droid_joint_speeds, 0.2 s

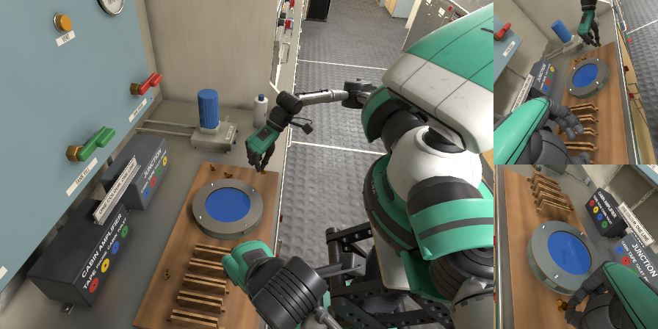R joints 17 70 -13 135 73 -65 2, 395 -190 86, 1 1 -100, 71 71 1, 0, tips 15 39 124, 17 53 126, 6 43 67, -10 41 60, -21 40 54. L joints 83 93 -58 127 119 -71 -27, 364 254 220, 0 0 -100, -46 89 0, 25, tips 15 -27 124, 23 -67 126, 6 -68 125, -10 -40 66, -22 -39 59. Torso joints 257. Base. Camera 366 493 722, 8 -73 -68, -99 -14 4

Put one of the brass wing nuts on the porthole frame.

[0.71, -0.76, -0.70, -0.17, -0.56, -0.35, 0.28, 1.00, 0.000, 0.000, 0.000, 0.000, 0.000, 0.000, 0.000, 0.000, 0.000, 0.000, 0.000, 0.000, 0.000, 0.000, 0.000, 0.00, 0.01, 0.00, 0.01, 0.00, 0.00, 0.00, 0.74, 0.000, 0.000, 0.000, 0.000, 0.000, 0.000, 0.000, 0.000, 0.000, 0.000, 0.000, 0.000, 0.000, 0.000, 0.000, 0.000, 0.000, 0.000, 0.00]
